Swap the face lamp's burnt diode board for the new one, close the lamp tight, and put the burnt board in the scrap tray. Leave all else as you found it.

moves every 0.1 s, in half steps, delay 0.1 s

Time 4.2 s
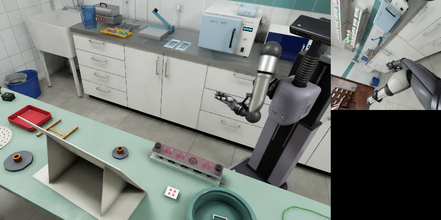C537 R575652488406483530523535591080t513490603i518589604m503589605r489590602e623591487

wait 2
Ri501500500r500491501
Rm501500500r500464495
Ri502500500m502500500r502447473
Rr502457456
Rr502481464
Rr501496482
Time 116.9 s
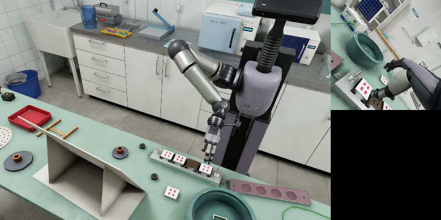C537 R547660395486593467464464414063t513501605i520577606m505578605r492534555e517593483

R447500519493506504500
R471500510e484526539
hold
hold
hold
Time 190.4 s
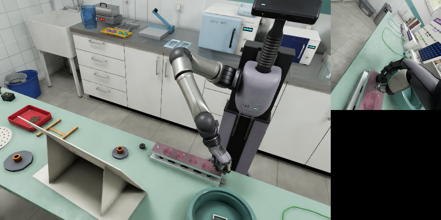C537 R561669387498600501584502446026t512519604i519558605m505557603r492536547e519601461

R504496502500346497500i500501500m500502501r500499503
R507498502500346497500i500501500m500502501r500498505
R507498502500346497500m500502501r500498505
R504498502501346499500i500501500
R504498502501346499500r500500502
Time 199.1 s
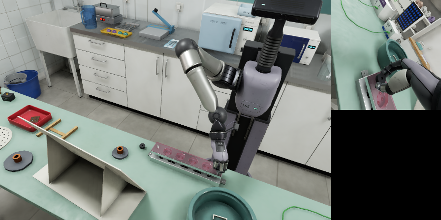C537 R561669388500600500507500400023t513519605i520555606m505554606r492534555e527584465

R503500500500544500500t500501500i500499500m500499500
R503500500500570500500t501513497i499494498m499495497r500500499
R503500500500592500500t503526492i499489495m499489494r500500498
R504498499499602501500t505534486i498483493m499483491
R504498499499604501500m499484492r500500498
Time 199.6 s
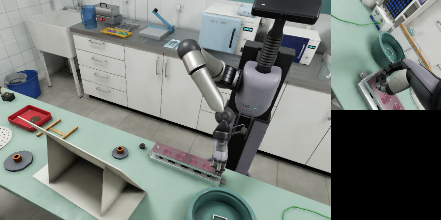C537 R561669388501600501468501405018t511521604i520552605m505552605r492534554e531583459

R504498499499606501500t507534486i497484494m499483492r500500498
R503498497499606501500r500500498
R503498497500606500500t509534485r500500498
R503498497500600500500
R504498499501596501500t510534485i496485493r500500498
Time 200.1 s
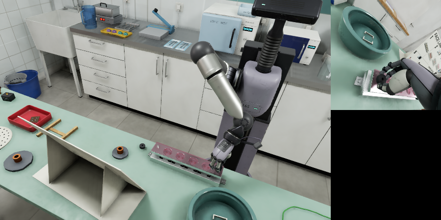C537 R561669388500600500414500449016t508522604i521550605m501550605r492534551e543582447

R503498497501592501500
R503498497500590500500t512534485i496484493r500500498
R504498499500590500500
R504498499500590500500
R504498499500590500500m503483491r500501499
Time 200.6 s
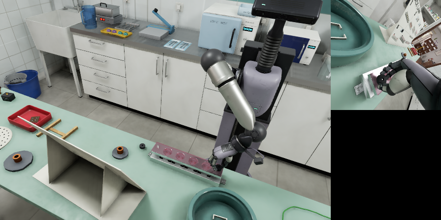C537 R561669388500600500400500509016t507522604i519551605m501551605r492534548e551586438

R506498497500590500500
R504498499500590500500t515534485
R506498497499586499500
R506498497499564499500t518533485m501481490r499501499
R506498497499538499500
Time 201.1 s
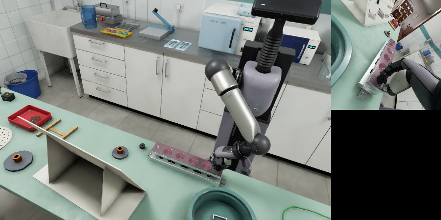C537 R561669388499600501423499563015t503523603i519550605m503553606r492535547e554592433

Rt521532485m502480489
Ri497482492m504482490
hold
Rt521532485i496481491
R502496496t512517495i496490496m503491496
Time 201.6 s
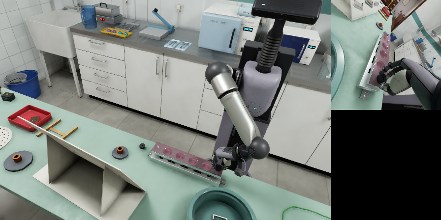C537 R561669388499600501430499571013t504525603i522551605m501551605r491536547e554592433

Rt499500500i499500500m500501500
R502494496t499498500i500501500m499501500
Rt500497500i500502500m499502500
R500482500t501496500i500503500m499502500
R494460505499498501500t503493500i500508499m501506499r500499502
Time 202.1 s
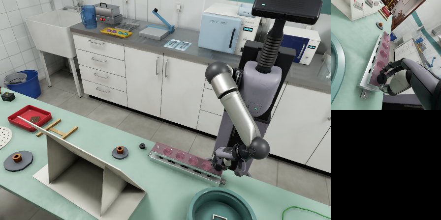C537 R561668388500600500430500572020t503522603i522554605m500555606r491536547e554592433

R471450516500490506500t506489501i499515499m502514499r500499504
R438460533500478511500t507491501i499512500m503512499r501499504
R409478549498466515500t506495501i499506500m503507500r501499505
R390490558498460518500t504498501m503501500r500499505
R386494562496458520500i499500500
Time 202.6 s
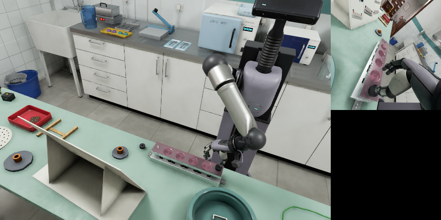C537 R551662393494600499422496563044t511511604i521568605m504568605r492534552e547584442

R384496564498458521500r500500502
R384496564498458521500t501500500
R383496562498458521500
R383496562498458521500
R383496562498458521500
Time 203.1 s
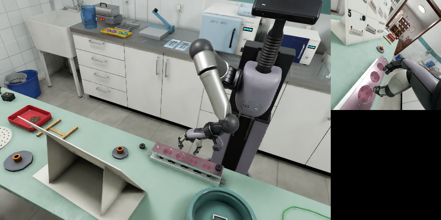C537 R527661405481598493409485538044t512511604i520568605m505568605r492534555e536578459

R384496564498458521500
R384496564498458521500
R384496564498458521500
R386496562498458521500
R396498559499460520500
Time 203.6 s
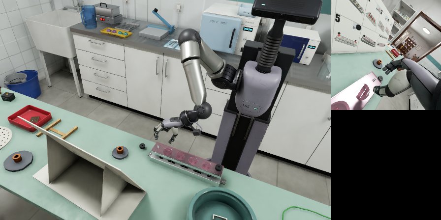C537 R503660418471594485405472511044t512511604i520568605m505568605r492534555e527578481

R410498551499466517500
R431498540499474514500
R449498528500480511500
R467498517e502498526
hold
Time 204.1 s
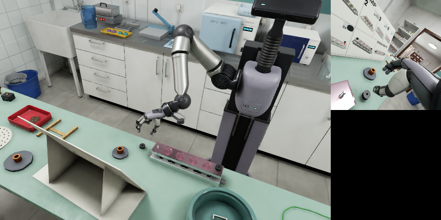C537 R487660426466591478407463491044t512511604i520568605m505568605r492534555e525580495

R493498504500498503500
hold
hold
hold
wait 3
R501516499507494490500t500504500i500498500m500498500e509490486
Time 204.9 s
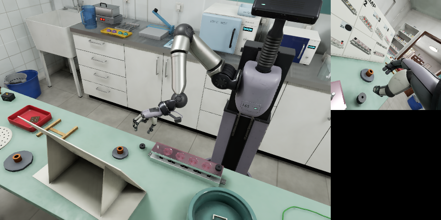C537 R485660427465591477408462490044t512511604i520568605m505568605r492534555e526579496

R499534499515490481500t501515498i500493500m500493499r500500499e512484469
R494560497527484467500t500507499i500496500m500497499r499500500e512486454
R493576496534480460500t500497500i500501500m500501500r500500501
R493586496536478456500i500503500r500500501
R493588496533478459500
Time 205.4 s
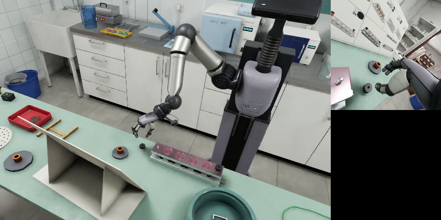C537 R484672427486599490404484476038t513515604i520565605m505565605r491534555e527577487

R496578496522484471500
R499564496513490482500
R501542499
hold
hold
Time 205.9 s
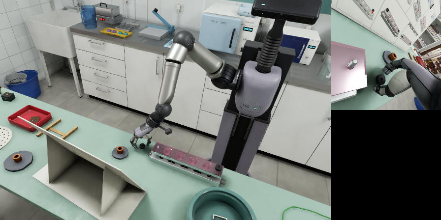C537 R484684427500600500405500468040t513513604i520566605m505566605r491534556e524582479

hold
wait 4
R501498499t500509500i500492500m500492500
R501498499500502500500t500512500i500488500m500488500
Rt500512500i500489500m500488500
R501498499500500500500t500503500i500497500m500497500
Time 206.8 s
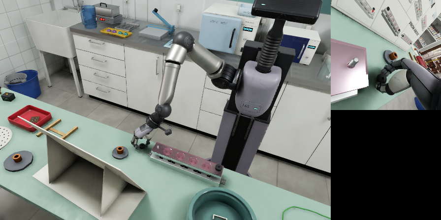C537 R484684427500600500405500469021t513522605i520556605m505556605r491534556e524582478

Rt500504499m500499499r500500499
R503494500t501510497i499497499m500497498r500500497
R503470500t501513496i499495498m500495497
R503440500t501511497i499494498m500494498e531462512
R503410500t501512497i499493498m500492498r500500498
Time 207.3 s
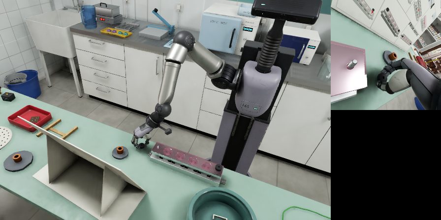C537 R484681427500600500405500468019t513524604i520556605m505557605r492534553e526579479

R507392499r500500498
R528394483499492501500r500500498
R552410465500486500500r500500498
R583440445500478500500
R597470434501474501500m499494498r500501498
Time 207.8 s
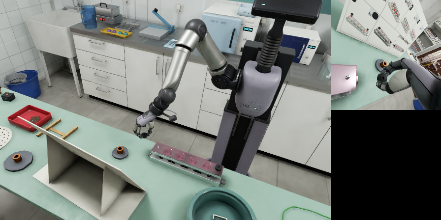C537 R490663423500600500407500463019t513524604i519555605m506556605r492534550e538569482

R587504441500476500500
R564524457500482500500
R533526477r500501498
R516518491
hold
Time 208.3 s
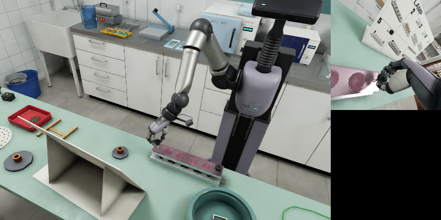C537 R502665414500600500412500453019t513524604i519555605m505556605r491536547e540568476

hold
hold
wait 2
Rt500512496r500501500
hold
hold
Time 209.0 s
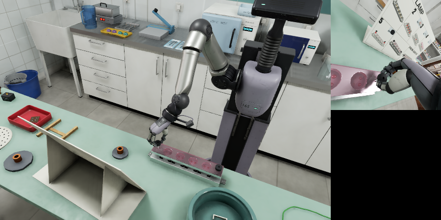C537 R502665414500600500412500452019t513524604i519555605m505556605r491536547e540568476

hold
R500502500
R500506500
R501510501
R501512501
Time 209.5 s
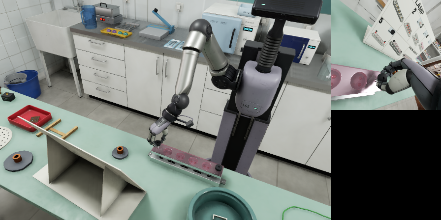C537 R502666414500600500412500452019t512524604i519555605m505556605r491537547e539568476

R503512500
R503510500
hold
Rt500511497m500493497
hold
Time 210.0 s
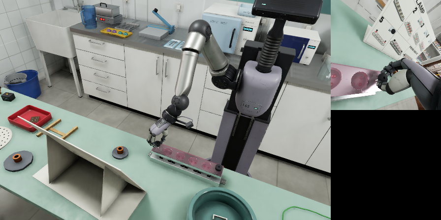C537 R502667414499600499412499452018t512524603i519555605m505556605r491537547e539569475

hold
R501502501
R501496501
R501492501
R503488500
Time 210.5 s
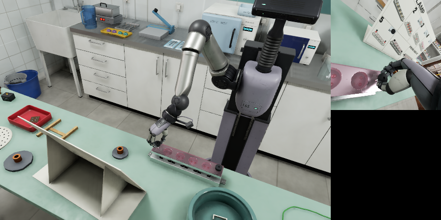C537 R502667414500600499412500452019t512524604i519555605m505556605r491537547e539569476

R503488500
hold
hold
hold
hold
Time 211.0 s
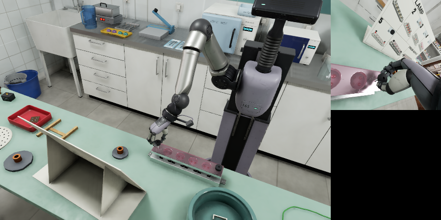C537 R502665415500600500412500452019t512524604i519555605m505556605r491537547e540568476

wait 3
R501500499
R501502499
R503506497
R504510499
R503514500
R503514500
hold
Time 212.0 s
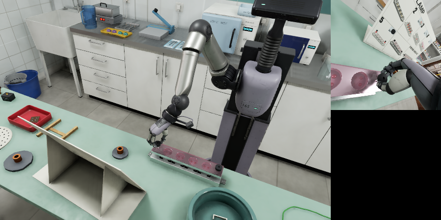C537 R502667414500600500412500452019t512524604i519555605m505556605r491537547e539569475

hold
hold
hold
Rt501513497i500496499
hold
R500498500500524500500
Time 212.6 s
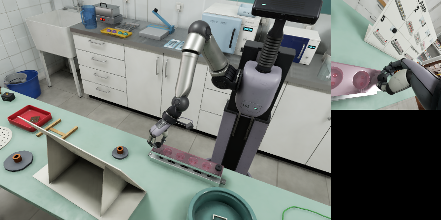C537 R502668414500600500412500452019t512523604i520554605m505555604r491537547e539569475

R499498499500568500500
R499498499500610500500
R499498499501638501500
R500500500500648500500
R500500500500650500500t503515496
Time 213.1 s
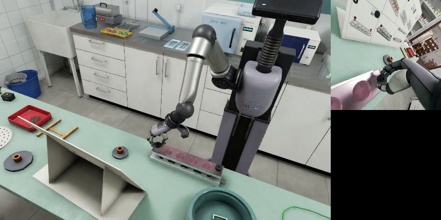C537 R501668414500600499404500527019t511522604i520553604m505555604r491537547e542572462

R501500501500650500500
R501500501501650499500
R503500500501652499500
R503500500501652499500
R503500500500652500500e444580478
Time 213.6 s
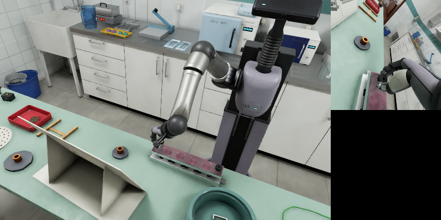C537 R501668414500600500464500593018t511523604i520554604m505556605r491537547e539584449

R503500500500650500500e429582503
R503500503499650499500e417580528
R503500503499652499500e413578545
R503500503500652497500e415572568
R503498503501652499500e418564588
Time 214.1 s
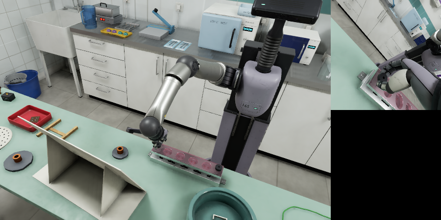C537 R502668414499600499569501573018t513524604i520555605m505556605r491537547e524599454

R503498503500652497500e424552606
R503498503499652499500
R504498502499654499500
R503498500499654499500
R504498499500652497500
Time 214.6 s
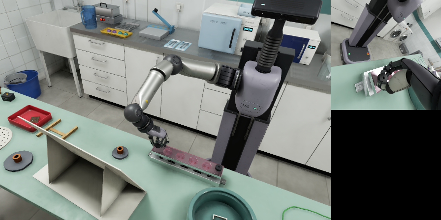C537 R502668415498600500599502488018t513524604i520555605m505556605r491537547e513604476

R503498497499652499500
R503498497499650499500
R503498494496650498500
R503498494496648498500t500511497i499494499
R503498494496644498500
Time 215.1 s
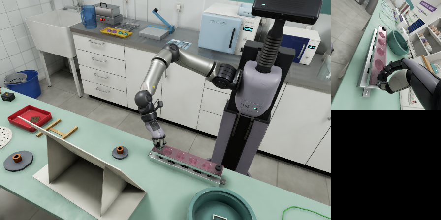C537 R502668415499600501541502409018t514524604i520555605m505556604r491537547e514600500

R500498497496626498500
R499498499497584500500t500514496
R497498500496544501500
hold
hold
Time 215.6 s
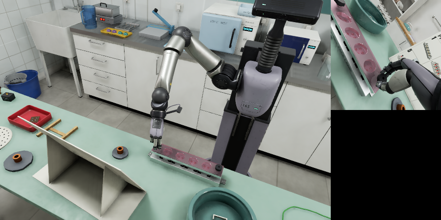C537 R502668415500600500486500401018t513523604i520554605m505555604r491537547e524582495

R499498499
hold
Rt500511497i499496499m501495499
R499496499501496499500t500505499i499498500m500498500
R497496497501486499500t500499500i500501500m499500500
R499496496503452500500t500498500i500502500m499502500e456570538
R499498496501408501500t500497500i500503500m500503500e433620543
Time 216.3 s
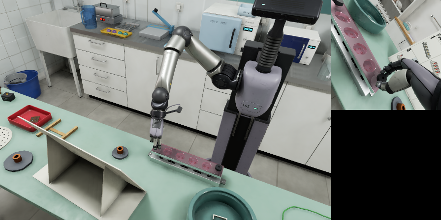C537 R502668415500600500488500401021t514522605i520555605m504556605r491537547e522584497

R500498497501372501500t499497500i500504500m500504500
R497498500500354500500t498496500i500505500m500504500r500499503
R496496501499348499500r500498505e461586432
R499496501497346497500m501502500r500498505e480552399
R503496500499346496500r500499505e493538378
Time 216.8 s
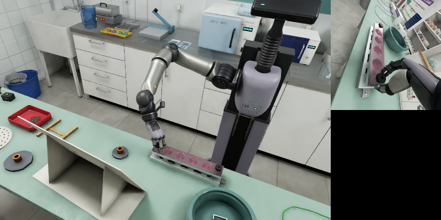C537 R501668414498600502568502427032t513517605i520561605m504561605r492535550e511605492

R506498500499346496500r500499504
R507500499500348497500
R507500499500348497500
R507500499501348499500t500501500
R507498502501346499500
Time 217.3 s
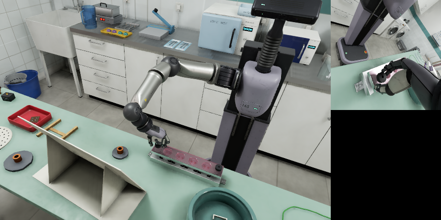C537 R501668414499600499597501522033t513516605i520562605m505562605r492534555e514608467

R504498502503348500500e536484433
R503496503501348501500
R503496503501348501500e531450474
R503496503501346501500
R503496503501346501500
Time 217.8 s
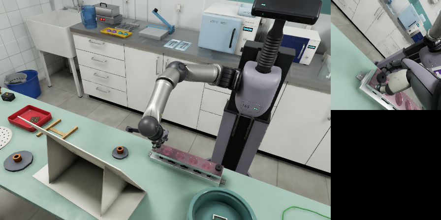C537 R502668414500600499519501598032t513517605i520562605m505562605r492534555e520602458

R503496503501348501500
R501496501500348500500
R501498501501348501500
R501498501501348501500
R501498501501348501500
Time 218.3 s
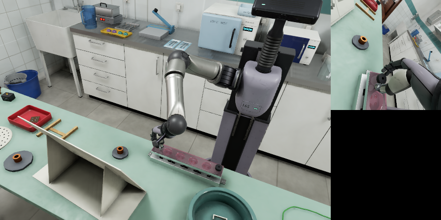C537 R502668415500600500432500573032t513517605i520562605m505562605r492534555e519594468

R503498500500348500500
R503498500501348499500e464534635
R504498499500348500500
R504498499501348501500
R504498499500352503500e478614638
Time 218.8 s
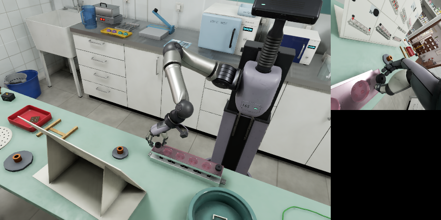C537 R501668415501600500403501478032t513517605i520562605m505562605r492534555e513601494

R506498497499358501500
R503498497497384503500e494624585
R502498496497426503500
hold
hold
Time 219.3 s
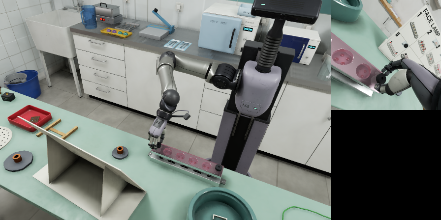C537 R502668414500600500448500414032t513517605i520562605m505562605r492534555e511620510

hold
hold
R501502501500506500500t500505500i500495500m500496500
R501502501500512500500t500512500i500488500m500488500
R503502500500516500500t500506499i499497500m500498500e499496493
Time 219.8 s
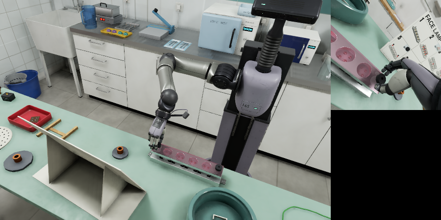C537 R502668414500600500449499414027t513519605i520559606m505560605r492534555e511620510

R503500497500524500500t501512496i499496498m500496498r500500498
R503502497501556499500t502518494i498494497m499495497
R502500496501594499500t503518494i499492497m499493497r500500497
R502498496501626501500t503518494i499491497m500493497e505390394
R500498494500642503500i499491498m500493498r500500498
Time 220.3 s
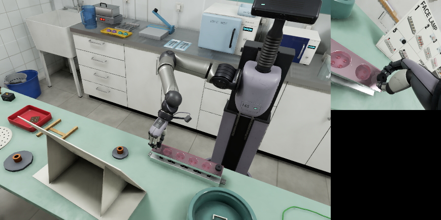C537 R502668415501600501423501436018t512524604i520555605m505555604r492534552e511609501

R500498494500650503500t503518494r500500498
R499498496500652503500r500500498
R499498496500652503500t504519494r500500498
R500498497500652503500
R500498497500652503500t505520494r500501498
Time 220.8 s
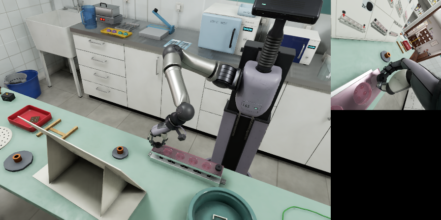C537 R502668414501600500405501532018t510523604i520554605m505554604r492534550e516597475

R499498499501652501500
R500498500500652500500
R500498500500652500500e522522433
R500498500500652500500t506519494r500501499
R500498500500652500500
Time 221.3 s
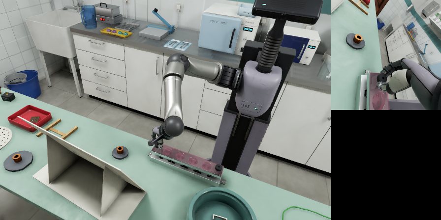C537 R502668414500600500479500598018t510524604i520554605m505555605r492535548e520600459

R500498500500652500500
R499498501500652500500
R500498503500654500500
R500498503499654499500
R500498503499654499500
